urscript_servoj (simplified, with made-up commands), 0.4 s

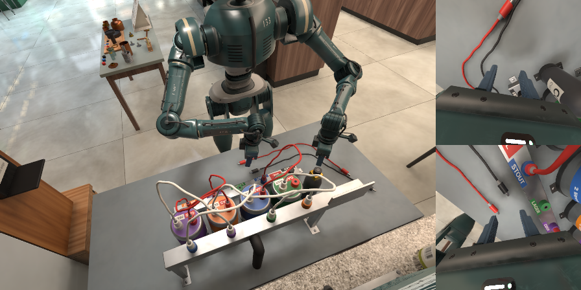R joints 56 30 -83 107 60 -96 6, 364 -109 113, -5 -12 -99, 93 -36 -1, 48. L joints 44 34 -61 93 51 -90 96, 457 180 89, 4 3 -100, 73 -68 1, 47. Torso joints 476. Base. Camera 869 -318 868, -63 11 -76, 30 95 -10
right: servoj([0.9744, 0.5298, -1.4416, 1.8657, 1.0500, -1.6759, 0.1064])
right: rq_move(144)
left: servoj([0.7625, 0.6015, -1.0697, 1.6310, 0.8827, -1.5765, 1.6733])
left: rq_move(146)
set_torso([0.476])
set_base([0.000, 0.000, 0.0000])

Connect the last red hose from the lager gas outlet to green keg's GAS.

right: servoj([1.0756, 0.2808, -1.7742, 1.7179, 1.0780, -1.8273, 0.0686])
left: servoj([0.7583, 0.7734, -1.2184, 1.7488, 0.5510, -1.3519, 1.4530])
